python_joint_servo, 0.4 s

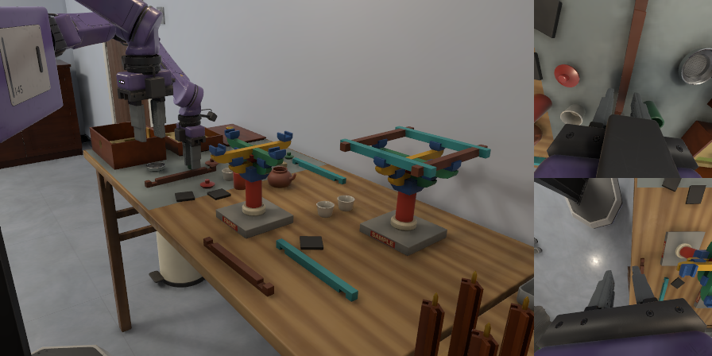R joints 138 35 50 122 -38 -78 136, 400 -120 1060, 0 0 -100, 74 67 0, 33. L joints 107 62 40 111 -77 -65 -82, 431 314 843, 0 0 -100, -56 83 0, 33. Torso joints 804. Base. Camera 586 -1013 1304, 5 93 -36, 100 -6 0
right.servo_j([2.409, 0.610, 0.867, 2.127, -0.657, -1.354, 2.370])
right.gripper.move(0.033)
left.servo_j([1.873, 1.082, 0.706, 1.936, -1.340, -1.136, -1.422])
left.gripper.move(0.033)
torso.move(0.804)
base.move(0.000, 0.000, 0.000)

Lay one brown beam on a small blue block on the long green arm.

right.servo_j([2.411, 0.611, 0.867, 2.129, -0.657, -1.355, 2.370])
left.servo_j([1.783, 1.049, 0.726, 1.886, -1.393, -1.070, -1.429])
